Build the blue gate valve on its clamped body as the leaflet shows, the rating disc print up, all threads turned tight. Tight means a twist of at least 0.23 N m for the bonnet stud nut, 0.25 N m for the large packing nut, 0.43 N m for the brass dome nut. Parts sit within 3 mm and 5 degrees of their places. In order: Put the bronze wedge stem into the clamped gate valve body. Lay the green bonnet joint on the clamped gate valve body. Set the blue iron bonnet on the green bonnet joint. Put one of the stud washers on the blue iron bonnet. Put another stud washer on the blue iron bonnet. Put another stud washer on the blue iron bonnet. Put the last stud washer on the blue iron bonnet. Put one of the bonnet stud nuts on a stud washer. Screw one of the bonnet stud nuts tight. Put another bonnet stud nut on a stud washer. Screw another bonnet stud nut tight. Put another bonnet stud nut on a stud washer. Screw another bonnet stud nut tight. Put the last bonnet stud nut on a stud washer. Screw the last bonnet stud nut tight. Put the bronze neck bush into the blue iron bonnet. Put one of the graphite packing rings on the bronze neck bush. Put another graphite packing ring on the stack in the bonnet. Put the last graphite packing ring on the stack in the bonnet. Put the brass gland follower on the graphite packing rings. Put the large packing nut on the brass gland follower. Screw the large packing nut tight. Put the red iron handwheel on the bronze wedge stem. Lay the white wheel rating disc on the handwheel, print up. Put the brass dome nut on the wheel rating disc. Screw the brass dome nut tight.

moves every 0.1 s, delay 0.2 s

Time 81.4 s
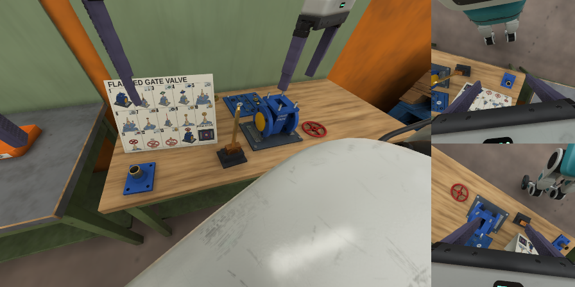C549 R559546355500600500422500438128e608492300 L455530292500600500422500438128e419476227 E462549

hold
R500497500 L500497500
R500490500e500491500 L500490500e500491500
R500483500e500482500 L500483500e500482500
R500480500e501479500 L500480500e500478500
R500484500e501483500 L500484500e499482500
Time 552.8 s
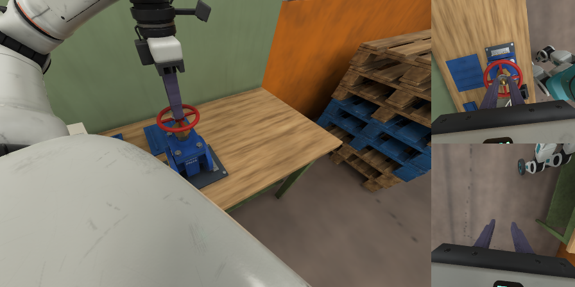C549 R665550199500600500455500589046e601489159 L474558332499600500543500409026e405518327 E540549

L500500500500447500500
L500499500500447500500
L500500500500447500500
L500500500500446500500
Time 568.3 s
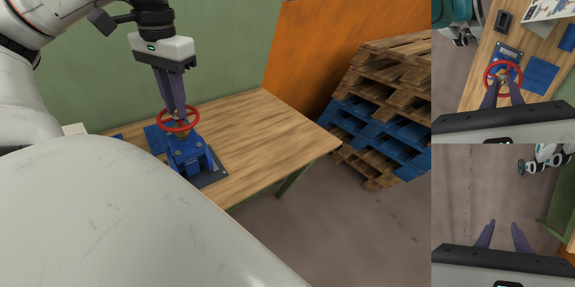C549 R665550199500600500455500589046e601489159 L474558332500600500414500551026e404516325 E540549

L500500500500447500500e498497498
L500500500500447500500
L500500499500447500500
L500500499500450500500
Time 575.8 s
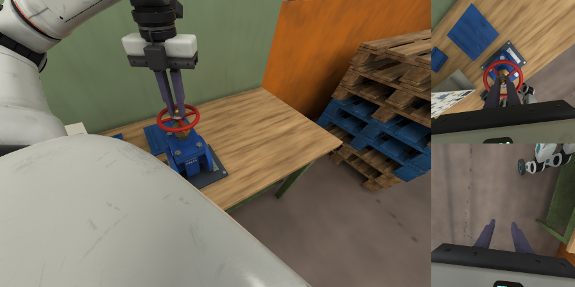C549 R665550199500600500455500589046e601489159 L474559332500600500600500491016e405518326 E540549

L500500500500518500500
L500500499500515500500
L500500499500509500500
hold
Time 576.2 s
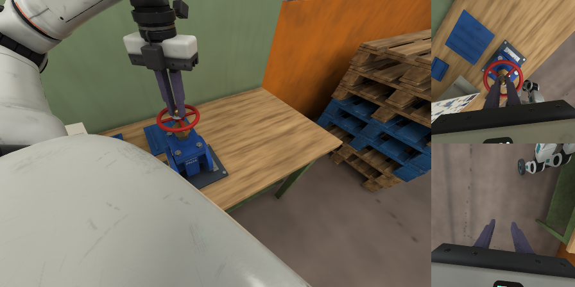C549 R665549199500600500455500589046e601489159 L474559332500600500597500474016e405518327 E540549

hold
L500500499500503500510
hold
hold
hold
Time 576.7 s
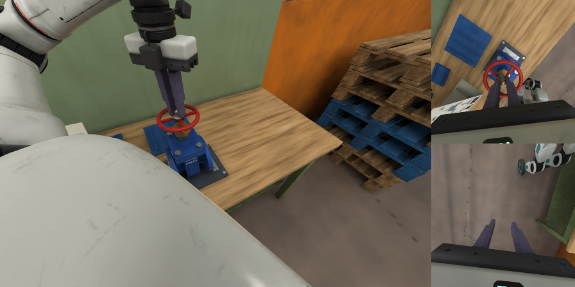C549 R665549199500600500455500589046e601489159 L474559332500600500595500469016e405518326 E540549

hold
L500500501
hold
hold
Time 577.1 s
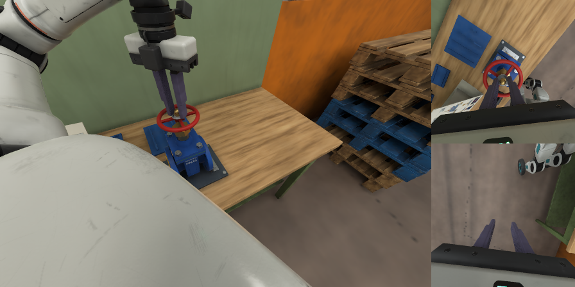C549 R665549199500600500455500589046e601489159 L474559332500600500594500467026e405518327 E540549

hold
L500489500500500500507
L502477498500500500521
L511471491
L522471484500500500530e521471505
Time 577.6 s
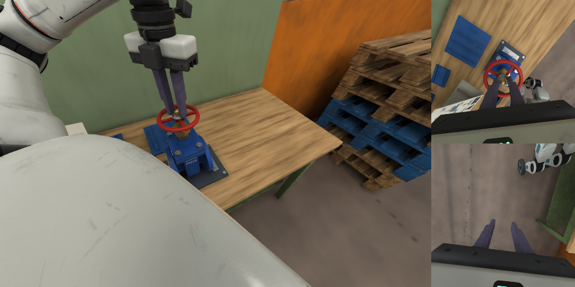C549 R665549199500600500455500589046e601489159 L474557332500600500594500467026e405517327 E540549

L533478476e529466506
L540487471500500500522e534466505
L541491470
L539492471499500500505
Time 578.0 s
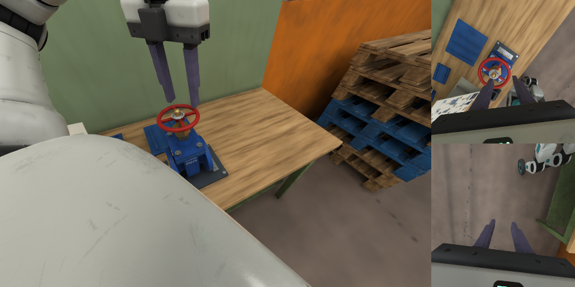C549 R665550199500600500455500589046e601489159 L483545326500600500594500467056e414506329 E540549

L532494476
L523496483
L512498491e509491498
L504499497
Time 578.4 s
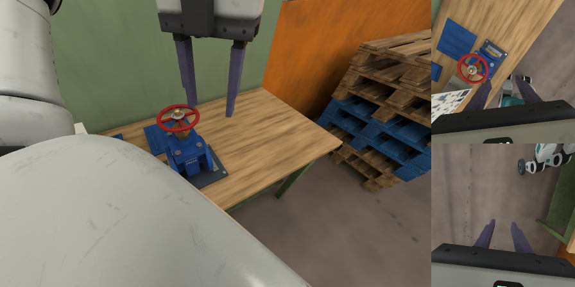C549 R665550199500600500455500589046e601489159 L500542314499600500594501466070e430494330 E540549

hold
hold
hold
hold
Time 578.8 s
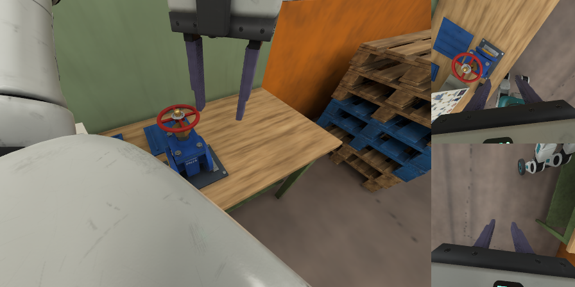C549 R665550199500600500455500589046e601489159 L503541311499600500594501467070e433492330 E540549

hold
hold
hold
hold
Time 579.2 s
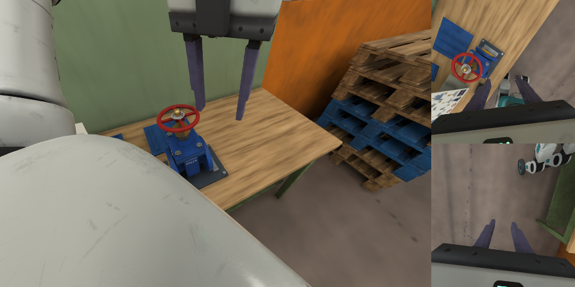C549 R665550199500600500455500589046e601489159 L503541311499600500594500466070e433492330 E540549

hold
hold
hold
hold
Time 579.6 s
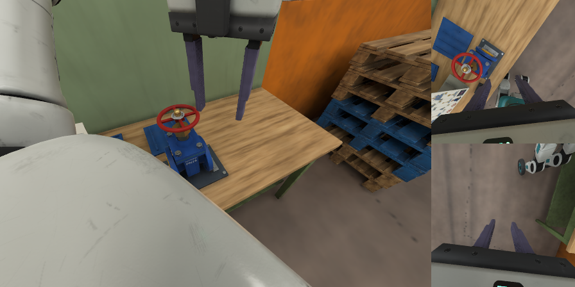C549 R665550199500600500455500589046e601489159 L503541311499600499594500466070e433492330 E540549

done
